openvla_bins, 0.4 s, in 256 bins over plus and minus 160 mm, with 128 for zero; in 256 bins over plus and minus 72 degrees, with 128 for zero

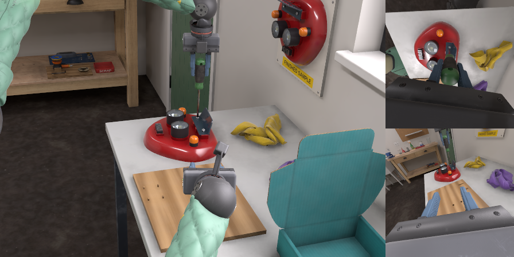R 30 92 1203, -5 -22 97, 100 2 6, 50. L 22 -180 1638, -3 89 46, 100 1 5, 32. Camera 1608, 4 -88 -47

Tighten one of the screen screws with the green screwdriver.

128 128 128 128 128 128 116 127 128 128 131 54 89 0
